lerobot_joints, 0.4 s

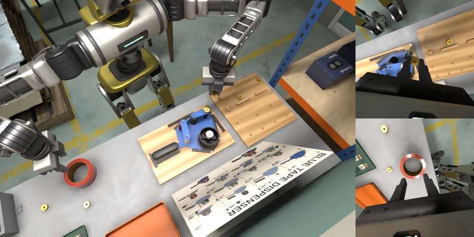R joints 112 103 -96 129 -84 105 -45, 264 -406 1005, 0 0 -100, -96 29 0, 44. L joints 94 50 -88 122 96 -94 33, 360 169 982, -1 1 -100, 65 76 0, 20. Torso joints 402. Base. Camera 653 -209 1659, -38 26 -89, 61 79 -3
{"right_j1.pos": 112.4, "right_j2.pos": 102.5, "right_j3.pos": -96.3, "right_j4.pos": 129.2, "right_j5.pos": -83.9, "right_j6.pos": 105.0, "right_j7.pos": -45.5, "right_grip.pos": 40, "left_j1.pos": 94.4, "left_j2.pos": 49.6, "left_j3.pos": -87.7, "left_j4.pos": 122.3, "left_j5.pos": 95.6, "left_j6.pos": -93.9, "left_j7.pos": 32.5, "left_grip.pos": 18, "t1.pos": 402.2, "forward.pos": 0.0, "left.pos": 0.0, "turn_left.pos": 0.0}

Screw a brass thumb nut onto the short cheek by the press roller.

{"right_j1.pos": 112.4, "right_j2.pos": 102.5, "right_j3.pos": -96.3, "right_j4.pos": 129.2, "right_j5.pos": -83.8, "right_j6.pos": 105.1, "right_j7.pos": -45.5, "right_grip.pos": 40, "left_j1.pos": 96.5, "left_j2.pos": 41.6, "left_j3.pos": -90.3, "left_j4.pos": 119.3, "left_j5.pos": 97.0, "left_j6.pos": -91.2, "left_j7.pos": 82.4, "left_grip.pos": 13, "t1.pos": 401.7, "forward.pos": 0.0, "left.pos": 0.0, "turn_left.pos": 0.0}
